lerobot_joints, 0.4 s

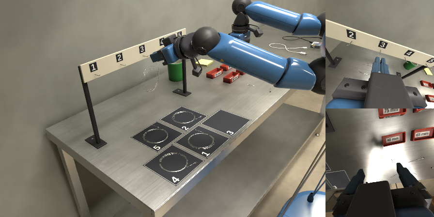R joints -22 22 86 0 -109 22, 530 -33 132, 0 0 -100, 0 -100 0, 94. L joints 28 5 108 36 -54 -27, 618 377 258, 93 -5 -37, 0 -99 14, 5. Torso joints 795. Base. Camera 2 996 553, 61 -62 -49, -74 -67 -7
{"right_j1.pos": -22.1, "right_j2.pos": 22.4, "right_j3.pos": 86.4, "right_j4.pos": 0.0, "right_j5.pos": -108.8, "right_j6.pos": 22.1, "right_grip.pos": 100, "left_j1.pos": 27.6, "left_j2.pos": 4.8, "left_j3.pos": 108.4, "left_j4.pos": 36.0, "left_j5.pos": -54.3, "left_j6.pos": -27.0, "left_grip.pos": 5, "t1.pos": 795.5, "forward.pos": 0.0, "left.pos": 0.0, "turn_left.pos": 0.0}

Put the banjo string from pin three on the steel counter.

{"right_j1.pos": -22.1, "right_j2.pos": 22.4, "right_j3.pos": 86.4, "right_j4.pos": 0.0, "right_j5.pos": -108.8, "right_j6.pos": 22.1, "right_grip.pos": 100, "left_j1.pos": 26.6, "left_j2.pos": 2.9, "left_j3.pos": 112.9, "left_j4.pos": 31.4, "left_j5.pos": -59.5, "left_j6.pos": -23.4, "left_grip.pos": 7, "t1.pos": 795.5, "forward.pos": 0.1, "left.pos": 0.1, "turn_left.pos": 0.0}
